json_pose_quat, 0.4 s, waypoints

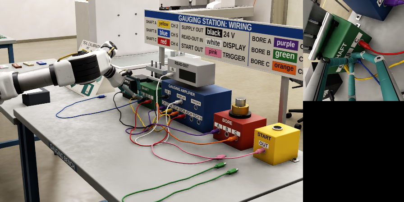R 812 56 903, 75 13 -65, -64 -11 -76, 1, tips 0 5 194, 6 -5 199, -7 -3 199. Base. Camera 98 -1719 1447, 38 88 -28, 92 -40 -1
{"arm": {"position": [0.812, 0.056, 0.903], "rotation": [0.321, -0.696, 0.583, -0.268], "gripper": 0.001, "thumb": [0.000, 0.005, 0.194], "index": [0.006, -0.005, 0.199], "middle": [-0.007, -0.003, 0.199]}, "base": [0.000, 0.000, 0.000]}

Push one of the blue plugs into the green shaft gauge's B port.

{"arm": {"position": [0.811, 0.056, 0.900], "gripper": 0.043, "thumb": [0.000, -0.028, 0.199], "index": [0.024, 0.014, 0.199], "middle": [-0.025, 0.014, 0.199]}}
